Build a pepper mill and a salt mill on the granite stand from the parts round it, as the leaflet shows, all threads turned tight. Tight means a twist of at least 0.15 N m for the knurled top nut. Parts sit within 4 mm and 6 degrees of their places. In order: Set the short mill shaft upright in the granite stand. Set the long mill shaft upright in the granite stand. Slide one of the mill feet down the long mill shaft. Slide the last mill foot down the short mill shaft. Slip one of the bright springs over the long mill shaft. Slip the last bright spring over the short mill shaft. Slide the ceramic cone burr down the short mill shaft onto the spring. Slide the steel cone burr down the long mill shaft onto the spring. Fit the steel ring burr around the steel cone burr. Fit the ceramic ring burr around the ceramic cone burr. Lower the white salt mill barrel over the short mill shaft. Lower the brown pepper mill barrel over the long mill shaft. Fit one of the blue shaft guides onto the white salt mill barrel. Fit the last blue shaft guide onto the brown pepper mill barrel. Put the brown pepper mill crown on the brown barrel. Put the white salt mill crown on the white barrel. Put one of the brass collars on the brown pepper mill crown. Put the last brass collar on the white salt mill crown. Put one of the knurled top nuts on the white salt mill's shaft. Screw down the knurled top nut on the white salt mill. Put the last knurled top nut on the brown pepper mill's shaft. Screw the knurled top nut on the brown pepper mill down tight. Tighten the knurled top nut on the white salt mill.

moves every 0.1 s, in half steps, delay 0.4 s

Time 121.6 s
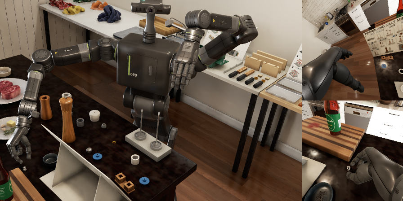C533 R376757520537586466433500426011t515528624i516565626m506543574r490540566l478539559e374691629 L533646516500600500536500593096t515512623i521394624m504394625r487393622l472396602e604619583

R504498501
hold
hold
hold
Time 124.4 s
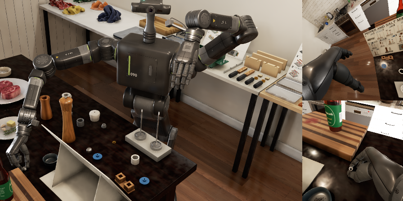C533 R376765515537587467434500425001t514534624i516557625m506543573r490540565l479539559e376695623 L533646516500600500536500593096t515512623i521394624m504394625r487393622l472396602e604619583

R501422502m500500497r500500497l500500498e489462517
R501406502e489460517
R503392501m500500497r500501497l500501498e490456514
R503388501
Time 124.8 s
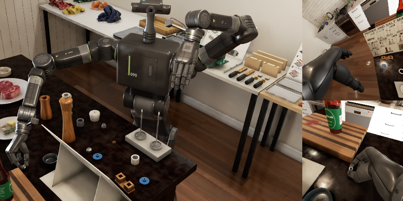C533 R376759515537587467434500425000t515535624i516557625m506544569r490540561l479540555e375692624 L533646516500600500536500593096t515512623i521394624m504394625r487393622l472396602e604619583

R503394501m500500497l500501498
R503412501
R501436502i501489497m500501498r499501499l500501499
R500456500
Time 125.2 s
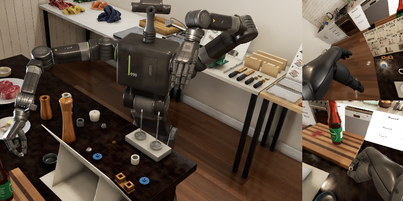C533 R376739515537587467434499425000t515535624i516557625m506544566r490541557l479540553e373684627 L533646516500600500536500593096t515512623i521394624m504394625r487393622l472396602e604619583

R500474500
Rt503511497r500502499
R503496501
hold
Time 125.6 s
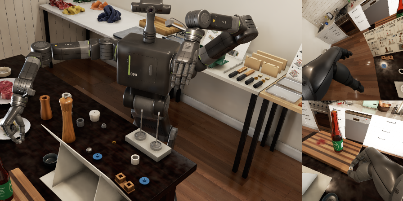C533 R375725515537587467434500425001t515535624i516557626m506544563r490541556l478542551e373679629 L533646516500600500536500593096t515512623i521394624m504394625r487393622l472396602e604619583

hold
B500500499
B497505491
B492515476
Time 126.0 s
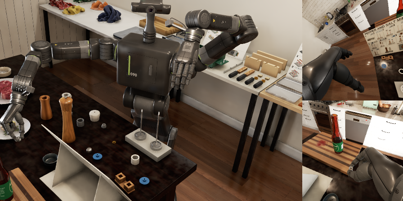C533 R376724515537587467434500425001t516535624i516557626m506545563r490543556l478542551e373679629 L533646516500600500536500593096t515512623i521394624m504394625r487393622l472396602e604619583

R503496503500500500500 B486526459
B481535445
B478541435
B478544431
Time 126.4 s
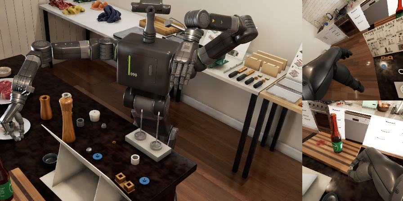C533 R374725517537587466432500426001t516535624i516558626m506545563r490543556l478542551e374679630 L531646515500600500538500593096t515512623i521394624m504394625r487393622l472396602e604619582

R499500498 B478544430
B480540437
B483533447
B487524460
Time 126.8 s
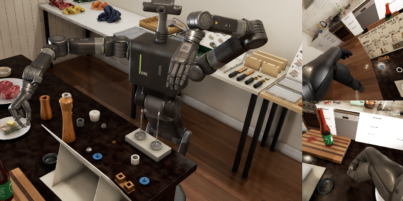C533 R375723546529587460420500440001t516535624i516558626m506545563r490543556l478542551e396679657 L530646514500600500555500584096t515512623i521394624m504394625r487393622l472396602e613619565

B493513478
hold
hold
hold
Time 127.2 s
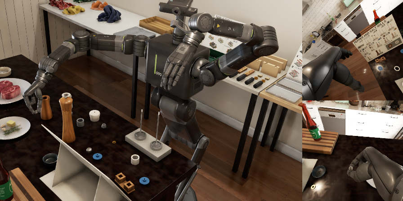C533 R379723568523587456411500454001t516535624i516558626m506545563r490543556l478542551e417679675 L527646512500600500567500574096t515512623i521394624m504394625r487393622l472396602e616619550

hold
hold
hold
Rt501511497i502488496
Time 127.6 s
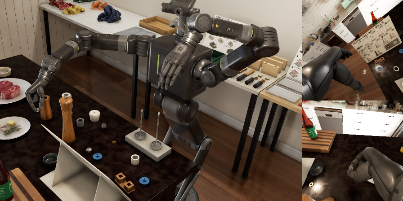C533 R379724570522587455411500455001t516535624i516558626m506545563r490543556l478542551e419679677 L525646513500600500568500573096t515512623i521394624m504394625r487393622l472396602e616618549

hold
hold
R501490502500498500500
R503478501500496500500
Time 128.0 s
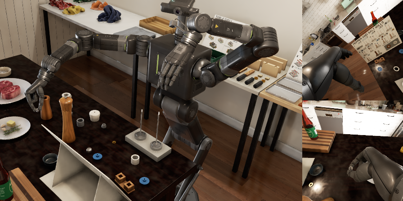C533 R379724570522587456411500455001t516535624i516557626m506545563r490543556l478542551e418679677 L526646512500600500568500573096t515512623i521394624m504394625r487393622l472396602e616619549

R506456500500492500500
R511438500500490500500
R519416500500486500500
R532406501500480500500
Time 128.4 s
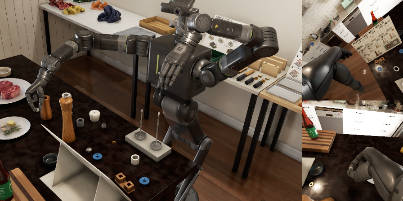C533 R379722570523587456411500454001t515535624i516557626m506545563r490543556l478542551e418678677 L525646513500600500568500573096t515512623i521394624m504394625r487393622l472396602e616619549

R549404502500476500500
R566410500500474500500e504470511
R578428500500472500500e504474511
R589442501500468500500e503482509
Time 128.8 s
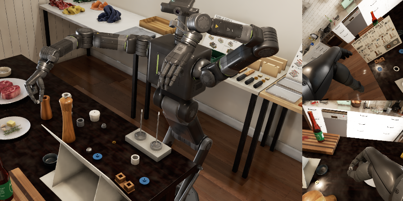C533 R383707570527587458416500445001t515535624i516557626m506545563r490543556l478542551e419674677 L525646513500600500568500573096t515512623i521394624m504394625r487393622l472396602e616619549

R596466503502466499500e502494506
R602472501499464498500e501494504
R608486500499464498500
R613494501499468498500
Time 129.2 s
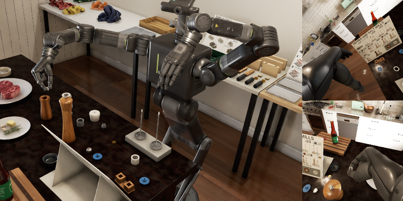C533 R398693570534587465428500430001t515535624i516557626m506545563r490543556l478542551e419669679 L525646513500600500568500573096t515512623i521394624m504394625r487393622l472396602e616619549

R614500500500470500500
R614502500500470500500
R614508500500470500500
R613514501501472497500e499496490
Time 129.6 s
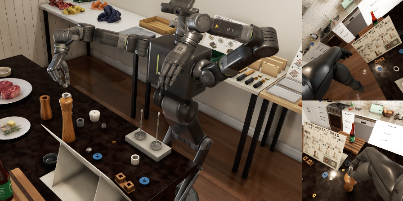C533 R416689571541587473445500416001t515535624i516557626m506545563r490543556l478542551e419669680 L525646513500600500568500573096t515512623i521394624m504394625r487393622l472396602e616619549

R611520502501474497500
R608526500499476498500
R608534500500476500500
R608538500500476500500
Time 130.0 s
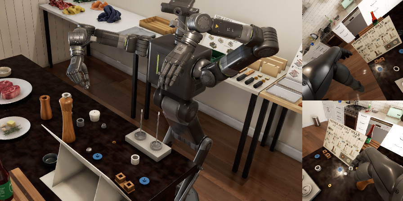C533 R440691571546587482463500407001t515535624i516557626m506545563r490543556l478542551e419669679 L525646513500600500568500573096t515512623i521394624m504394625r487393622l472396602e616619549

R604542502500478500500
R604546502499478498500
R600546501499476498500e500508451
R594544501500476500500
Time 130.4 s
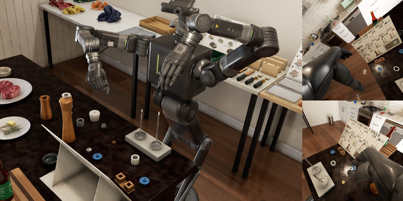C533 R465698572549587491482500402001t515535624i516557626m506545563r490543556l478542551e419670673 L525646513500600500568500573096t515512623i521394624m504394625r487393622l472396602e616619549

R579536502500480500500
R564530501500484500500
R539524501499490498500
R520518502
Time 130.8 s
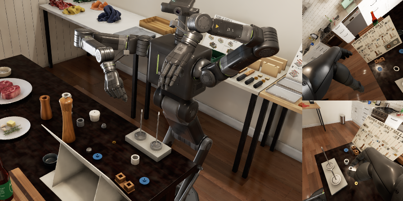C533 R485707572550587499498500400001t515535624i516557626m506545563r490543556l478542551e419672663 L525646513500600500568500573096t515512623i521394624m504394625r487393622l472396602e616619549

R505510502
hold
hold
hold
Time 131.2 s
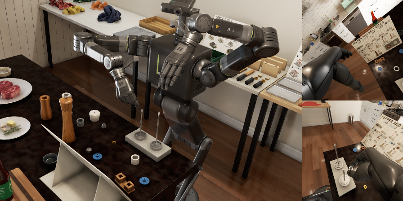C533 R494713572550587503506500400001t515535624i516557626m506545563r490543556l478542551e419675657 L526646512500600500568500573096t515512623i521394624m504394625r487393622l472396602e616619549

hold
hold
hold
R499500503
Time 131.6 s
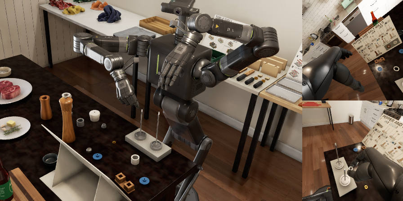C533 R495713572550586503506500400001t515535624i516557626m506545563r490543556l478542551e419675657 L525646513500600500568500573096t515512623i521394624m504394625r487393622l472396602e616619549

hold
hold
hold
R505498502
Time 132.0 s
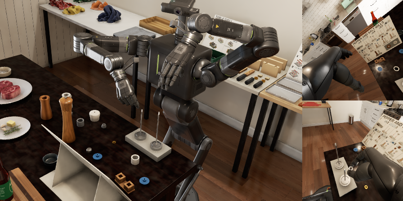C533 R495713572550586503506500400001t515535624i516557626m506545563r490543556l478542551e419675657 L526646512500600500568500573096t515512623i521394624m504394625r487393622l472396602e616619549

R513498502
R526500502
R531504504
R524510502
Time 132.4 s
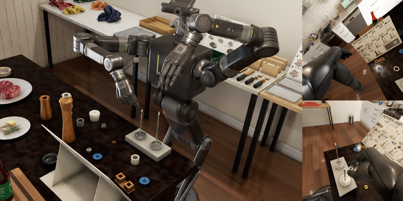C533 R495714572550586503506500400001t515535624i516557626m506545563r490543556l478542551e419675657 L525646512500600500568500573096t515512623i521394624m504394625r487393622l472396602e616619549

R510514503
R501514502
R499512503
hold
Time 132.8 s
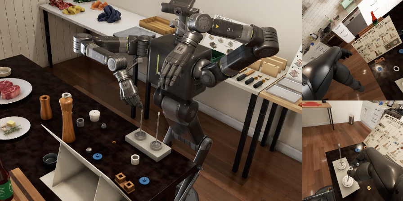C533 R500715573550586503506500400001t515535624i516557626m506545563r490543556l478542551e420675653 L526646512500600500568500573096t515512623i521394624m504394625r487393622l472396602e616619549

R499502503
hold
hold
hold
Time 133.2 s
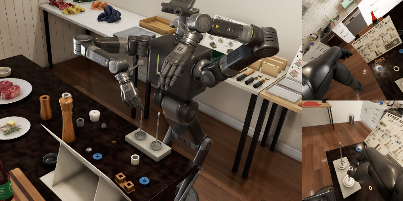C533 R500717573550586503506500400001t515535624i516557626m506545563r490543556l478542551e420677653 L525646512500600500568500573096t515512623i521394624m504394625r487393622l472396602e616619549

R501508502
R501520502
R501540502
R498556501e500528500
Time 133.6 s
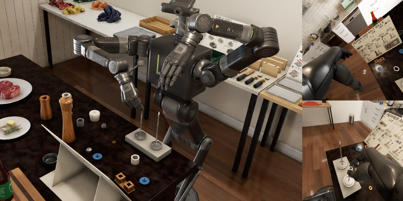C533 R500717573550586503506500400001t515535624i516557626m506545563r490543556l478542551e420677653 L526646512500600500568500573096t515512623i521394624m504394625r487393622l472396602e616619549

R498574501e503538497
R498586501e504550499
R501592502e504558501
R499588503e507556502
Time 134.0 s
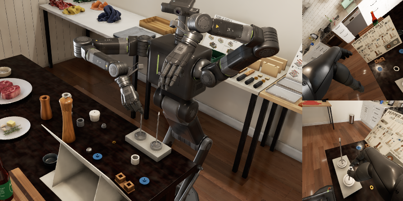C533 R500725573550586503506500400001t515535624i516557626m506545563r490543556l478542551e420681653 L526646512500600500568500573096t515512623i521394624m504394625r487393622l472396602e616619549

R499576503e507546502
R499560503
R501538502
R501524502
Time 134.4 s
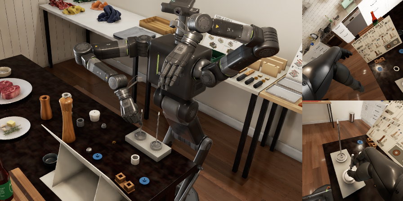C533 R500743573550586503506500400001t515535624i516557626m506545563r490543556l478542551e421691653 L526646512500600500568500573096t515512623i521394624m504394625r487393622l472396602e616619549

R498512501
hold
hold
hold
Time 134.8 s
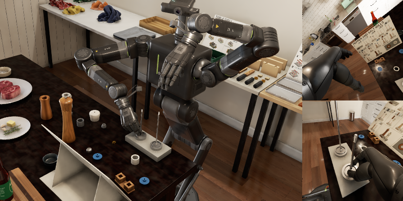C533 R500752573550586503506500400001t515535624i516557626m506545563r490543556l478542551e422697653 L526646512500600500568500573096t515512623i521394624m504394625r487393622l472396602e616619549

Rt501506498i501494498
Rt499500500i500499500
R501498502t500499500i500501500
Rt500499500i500502500
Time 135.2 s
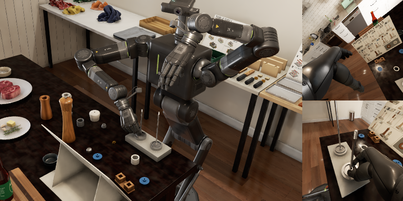C533 R500753573550586503506500400001t515535624i516557626m506545563r490543556l478542551e422697653 L526646512500600500568500573096t515512623i521394624m504394625r487393622l472396602e616619549

Rt501498500i500502500
Rt501497500i500503500
Rt500496500i499505500m500499504r500498504l501498502
Rl501497503
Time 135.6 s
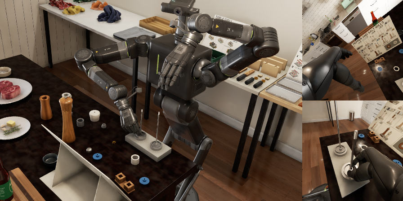C533 R500753573550586503506500400003t515533625i516559626m506545563r490543556l478542551e422697653 L526646512500600500568500573096t515512623i521394624m504394625r487393622l472396602e616619549

Rt500499500i500502500m500498505r500498507l500498505
Rm500500506
Ri500500499l500499503
Rm500501504r500500502l501500502
